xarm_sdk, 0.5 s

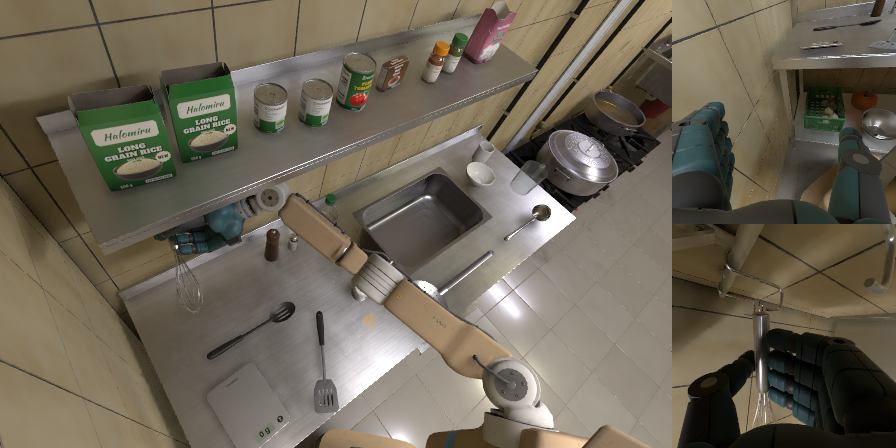R 830 -469 1294, 79 35 -49, -31 -46 -83, 12, tips 0 -48 183, 43 -11 166, 14 -11 166, -14 -11 166, -43 -11 166. L 229 223 888, 79 -43 -43, -52 -84 -12, 156, tips 0 97 180, 43 -93 183, 14 -93 183, -14 -93 183, -43 -93 183. Camera 515 -16 2130, -7 -58 -81, -97 -15 18
right.set_servo_cartesian([830.3, -469.2, 1294.4, -120.7, -14.6, -57.5])
right.set_gripper_position(64)
right.move_thumb(0.0, -48.5, 183.0)
right.move_index(42.7, -10.9, 165.6)
right.move_middle(14.2, -10.9, 165.6)
right.move_ring(-14.2, -10.8, 165.6)
right.move_little(-42.7, -10.9, 165.6)
left.set_servo_cartesian([228.5, 222.6, 888.3, -164.2, -63.1, -45.9])
left.set_gripper_position(850)
left.move_thumb(0.0, 96.6, 180.2)
left.move_index(42.7, -93.4, 183.4)
left.move_middle(14.2, -93.4, 183.4)
left.move_ring(-14.2, -93.4, 183.4)
left.move_little(-42.7, -93.4, 183.4)

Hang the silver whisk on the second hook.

right.set_servo_cartesian([822.5, -475.0, 1292.3, -120.7, -14.6, -57.5])
right.set_gripper_position(0)
right.move_thumb(0.0, -40.9, 182.0)
right.move_index(42.7, -13.7, 163.6)
right.move_middle(14.2, -13.7, 163.6)
right.move_ring(-14.2, -13.7, 163.6)
right.move_little(-42.7, -13.9, 163.3)
left.set_servo_cartesian([228.5, 222.7, 888.1, -164.1, -63.2, -46.0])
